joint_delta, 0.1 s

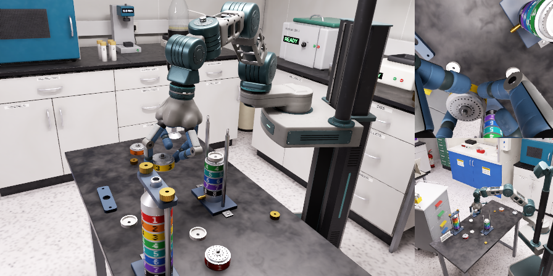R joints -12 -45 42 65 8 67 -70, 523 451 173, 10 6 -99, -50 87 0, 47, tips 0 -33 128, 1 0 150, 0 33 127, -71 0 159. Torso joints 580. Base. Camera 539 1201 573, -11 -90 -42, -99 11 4

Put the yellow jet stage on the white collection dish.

R482510443487525579487500t500500500i494500496m500500500r511500501
